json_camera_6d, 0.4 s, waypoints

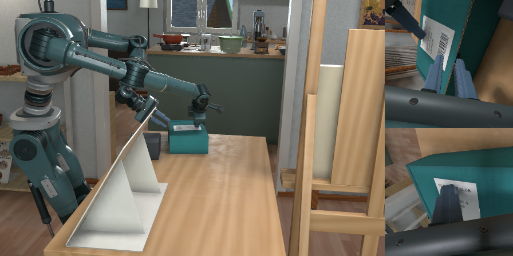R 20 -16 1848, -7 55 83, 5 83 -55, 0. L -112 -23 1841, 81 55 22, -58 79 18, 18. Base. Camera 590, 2 -96 -28
{"right": {"position": [0.020, -0.016, 1.848], "rotation": [0.996, 0.003, 0.088, 0.046, 0.833, -0.552], "gripper": 0.000}, "left": {"position": [-0.112, -0.023, 1.841], "rotation": [0.081, 0.275, -0.958, -0.585, 0.791, 0.178], "gripper": 0.018}, "base": [0.000, 0.000, 0.000]}

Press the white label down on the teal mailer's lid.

{"right": {"position": [0.015, -0.011, 1.849], "rotation": [0.995, 0.003, 0.096, 0.051, 0.831, -0.554], "gripper": 0.000}, "left": {"position": [-0.120, 0.010, 1.852], "rotation": [0.082, 0.276, -0.958, -0.585, 0.791, 0.178], "gripper": 0.018}, "base": [0.000, 0.000, 0.000]}
